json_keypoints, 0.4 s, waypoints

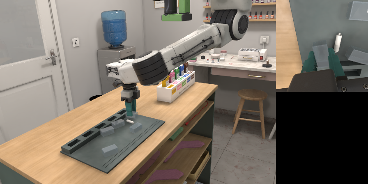R 680 228 47, 0 0 -100, -42 91 0, 28. Base. Camera -157 830 531, 74 -58 -35, -63 -77 -6
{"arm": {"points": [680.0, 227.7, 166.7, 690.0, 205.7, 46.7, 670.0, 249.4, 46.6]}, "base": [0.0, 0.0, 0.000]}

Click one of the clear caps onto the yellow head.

{"arm": {"points": [701.7, 128.4, 236.0, 709.3, 121.8, 115.9, 693.1, 134.3, 116.0]}}
